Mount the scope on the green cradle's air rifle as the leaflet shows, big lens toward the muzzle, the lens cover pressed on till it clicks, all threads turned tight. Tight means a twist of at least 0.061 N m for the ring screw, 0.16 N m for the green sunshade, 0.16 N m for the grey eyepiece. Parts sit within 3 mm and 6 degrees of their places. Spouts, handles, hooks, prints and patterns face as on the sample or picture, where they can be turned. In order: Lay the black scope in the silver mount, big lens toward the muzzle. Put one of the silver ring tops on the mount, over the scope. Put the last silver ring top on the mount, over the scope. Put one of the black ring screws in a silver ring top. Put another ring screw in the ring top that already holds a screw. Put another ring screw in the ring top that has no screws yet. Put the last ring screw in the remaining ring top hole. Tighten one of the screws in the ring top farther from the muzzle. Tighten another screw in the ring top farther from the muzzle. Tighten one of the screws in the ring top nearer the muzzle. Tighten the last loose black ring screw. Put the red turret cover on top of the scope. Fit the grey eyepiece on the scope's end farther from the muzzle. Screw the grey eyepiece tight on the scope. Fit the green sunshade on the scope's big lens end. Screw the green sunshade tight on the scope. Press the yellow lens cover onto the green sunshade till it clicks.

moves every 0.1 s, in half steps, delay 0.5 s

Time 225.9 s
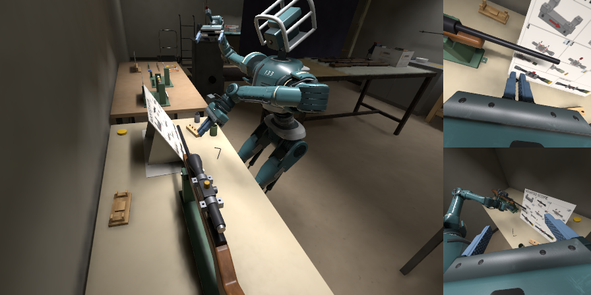C533 R486541555484537408402508520110e519573654 L487611437439576477457494590007e579554404

L519470394498490500500
L521472393496490501500
L521472393496490501500
L521474393496490501500
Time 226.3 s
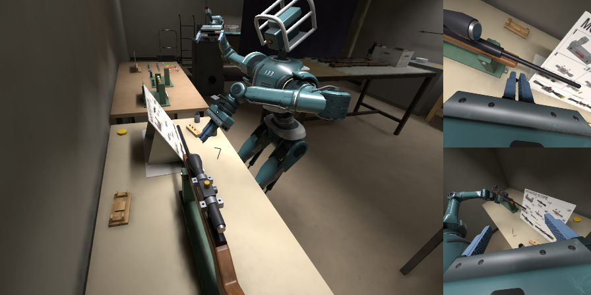C533 R486541555484537408402508520110e519573654 L491604413443576470448495585007e593558402

L521476393494492501500e516504501
L521480393494494501500e514500502
L521482395494494503500
L522488401496494503500
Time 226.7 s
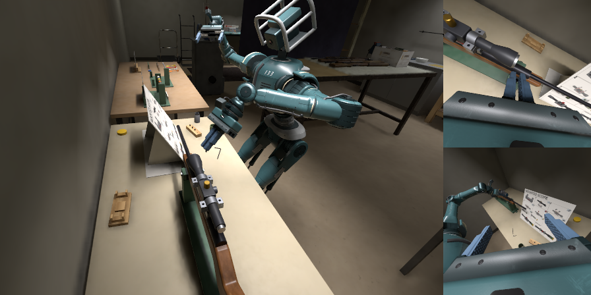C533 R486541555484537408402508520110e519573654 L496598389445575464442496581007e601563401

L522490409494496503500
L518494426
L515496441496498503500
L508498462
